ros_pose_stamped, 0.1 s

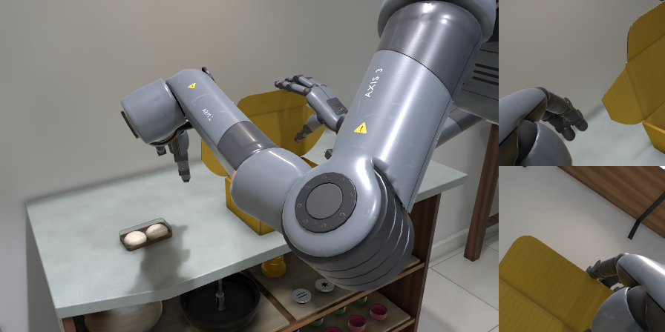R 501 190 228, 86 31 -41, 39 14 91, 96, tips 17 -12 122, 30 113 120, 6 107 125, -18 107 121. L 416 455 193, 30 -20 -93, -95 7 -32, 66, tips 17 -6 124, 27 -88 125, 6 -88 125, -13 -40 67. Base. Camera -350 587 522, 86 -30 -41, -34 -94 -2
right_pose: {position: {x: 0.5007, y: 0.1901, z: 0.2281}, orientation: {x: 0.484, y: 0.688, z: 0.443, w: 0.311}}
right_gripper: {position: 0.0960}
right_thumb: {thumb_x: 0.0167, thumb_y: -0.0123, thumb_z: 0.1220}
right_index: {index_x: 0.0298, index_y: 0.1130, index_z: 0.1203}
right_middle: {middle_x: 0.0056, middle_y: 0.1069, middle_z: 0.1248}
right_ring: {ring_x: -0.0180, ring_y: 0.1067, ring_z: 0.1213}
left_pose: {position: {x: 0.4161, y: 0.4552, z: 0.1928}, orientation: {x: -0.658, y: 0.730, z: -0.179, w: 0.045}}
left_gripper: {position: 0.0659}
left_thumb: {thumb_x: 0.0169, thumb_y: -0.0058, thumb_z: 0.1238}
left_index: {index_x: 0.0273, index_y: -0.0882, index_z: 0.1247}
left_middle: {middle_x: 0.0056, middle_y: -0.0882, middle_z: 0.1248}
left_ring: {ring_x: -0.0131, ring_y: -0.0401, ring_z: 0.0672}
base: {forward: 0.0000, left: 0.0000, turn_left: 0.000}

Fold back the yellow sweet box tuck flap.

right_pose: {position: {x: 0.4896, y: 0.1868, z: 0.2051}, orientation: {x: 0.485, y: 0.690, z: 0.437, w: 0.311}}
right_thumb: {thumb_x: 0.0168, thumb_y: -0.0123, thumb_z: 0.1224}
right_index: {index_x: 0.0288, index_y: 0.1005, index_z: 0.1250}
right_middle: {middle_x: 0.0056, middle_y: 0.1064, middle_z: 0.1247}
right_ring: {ring_x: -0.0180, ring_y: 0.1064, ring_z: 0.1213}
left_pose: {position: {x: 0.4176, y: 0.4554, z: 0.1921}, orientation: {x: -0.659, y: 0.730, z: -0.178, w: 0.044}}
left_gripper: {position: 0.0665}
left_thumb: {thumb_x: 0.0166, thumb_y: -0.0057, thumb_z: 0.1237}
left_index: {index_x: 0.0273, index_y: -0.0883, index_z: 0.1240}
left_middle: {middle_x: 0.0056, middle_y: -0.0878, middle_z: 0.1248}
left_ring: {ring_x: -0.0131, ring_y: -0.0402, ring_z: 0.0675}
base: {forward: 0.0001, left: 0.0000, turn_left: 0.000}
